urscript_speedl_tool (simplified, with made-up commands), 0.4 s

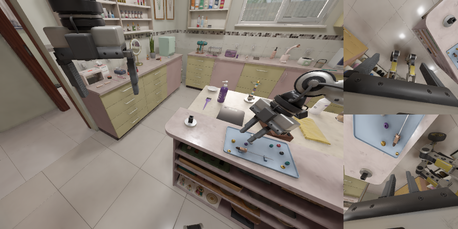R 271 315 270, -37 93 2, 29 13 -95, 29. L -148 129 249, 0 100 0, 99 0 11, 110. Base. Camera 1194, 0 64 77, 100 0 0

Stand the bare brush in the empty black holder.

right: speedl(in_tool([0.079, 0.011, 0.044, 0.18, -0.09, 0.68]), a=5)
right: rq_move(189)
left: speedl(in_tool([0.000, 0.000, 0.000, 0.00, 0.00, 0.00]), a=5)
left: rq_move(0)
set_base([0.000, 0.000, 0.000])
